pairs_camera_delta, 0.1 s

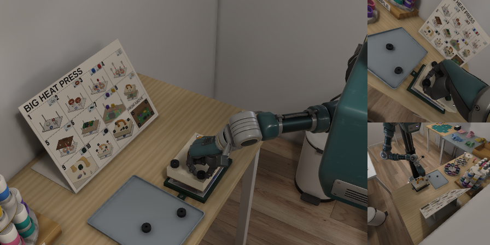R 49 141 1239, 0 74 67, -91 -28 31, 8, tips 14 31 124, 18 63 125, 6 44 63, -10 41 57, -22 42 51. Base. Camera 1024, -1 -75 -66

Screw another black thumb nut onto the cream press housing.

position x=+0 y=+0 z=+0 rotation rx=+0.0 ry=+0.0 rz=+0.1 grip=-8 thumb thumb_x=+6 thumb_y=+18 thumb_z=-6 index index_x=+1 index_y=-17 index_z=-6 middle middle_x=+0 middle_y=+0 middle_z=+0 ring ring_x=+0 ring_y=+0 ring_z=+0 little little_x=+0 little_y=+0 little_z=+0 | base forward=+0 left=+0 turn_left=+0.0
